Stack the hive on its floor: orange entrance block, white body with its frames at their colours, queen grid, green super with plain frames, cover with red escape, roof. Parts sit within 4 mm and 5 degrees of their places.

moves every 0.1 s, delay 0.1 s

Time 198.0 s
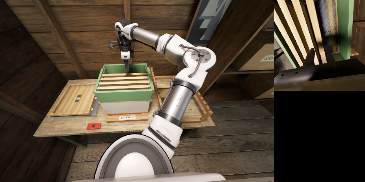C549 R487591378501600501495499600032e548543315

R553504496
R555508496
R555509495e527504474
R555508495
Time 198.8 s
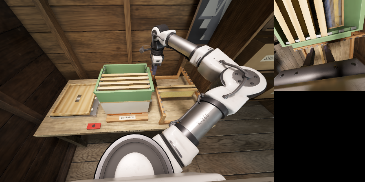C549 R531597374501600500495500600032e569547294

R550522496
R544531496
R537539497
R527546498
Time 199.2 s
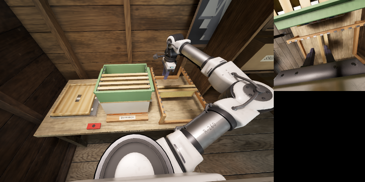C549 R551607372501600500495500600032e576553287

R518549499
R509543499
R504532499
R501517500
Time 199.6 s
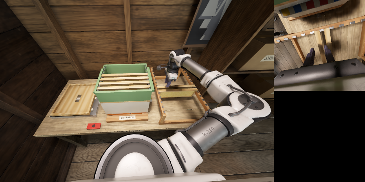C549 R558625372501600500495501600032e579563284

hold
hold
hold
R511501501
R524503501
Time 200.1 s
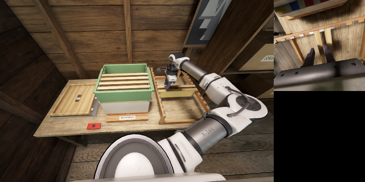C549 R558628372502600500495500600032e580565284

R538506502
R545507502
R546510502
R541514502
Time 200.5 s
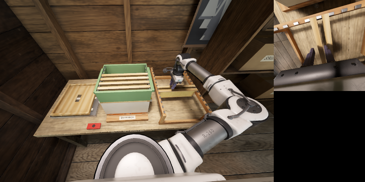C549 R572630372502600500495501600032e581567283

R529521502
R518526501
R508526500
R503522500
